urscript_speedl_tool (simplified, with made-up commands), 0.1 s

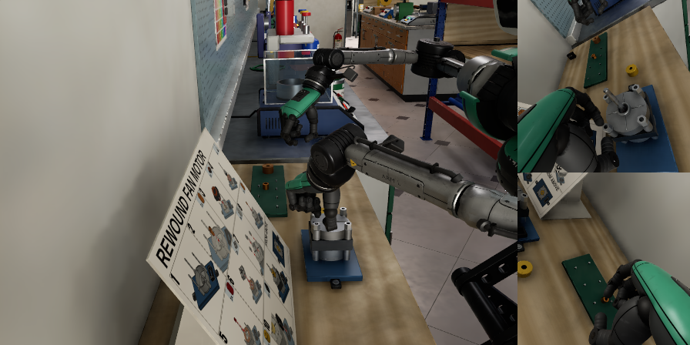R 92 373 1054, 4 100 -3, -85 2 -53, 12, tips 17 28 107, 18 66 108, 6 43 74, -10 40 66, -21 39 59. L 100 404 715, 6 99 8, 31 6 -95, 8, tips 20 -31 106, 17 -65 109, 6 -43 67, -10 -40 58, -22 -40 54. Base. Camera 1363, -1 39 92, 100 3 0

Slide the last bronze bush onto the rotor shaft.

right: speedl(in_tool([-0.093, 0.125, 0.147, 0.01, 0.05, 0.32]), a=5)
right: rq_move(224)
right: set_thumb([0.000, 0.000, 0.000])
right: set_index([0.000, 0.000, 0.000])
right: set_middle([0.000, 0.000, 0.000])
right: set_ring([0.000, 0.000, 0.000])
right: set_little([0.000, 0.000, 0.000])
left: speedl(in_tool([-0.001, 0.193, -0.114, -0.02, -0.09, -0.34]), a=5)
left: rq_move(232)
left: set_thumb([0.000, 0.000, 0.000])
left: set_index([0.006, 0.011, -0.005])
left: set_middle([0.000, 0.001, 0.015])
left: set_ring([0.000, 0.000, 0.000])
left: set_little([0.000, 0.000, 0.000])
set_base([0.000, 0.000, 0.00])
